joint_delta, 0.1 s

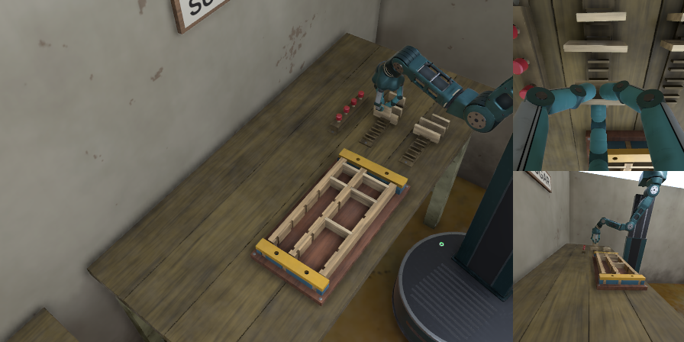R joints 85 19 86 -15 -68 -157, 98 -472 108, 0 0 -100, 28 96 0, 10, tips 0 -13 150, 9 5 151, -14 8 152. Torso joints 842. Base. Camera 1109 301 1260, -34 -55 -77, -80 60 -7

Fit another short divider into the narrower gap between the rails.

R445491533468461546490t500503499i493496496m510494495 B500500500
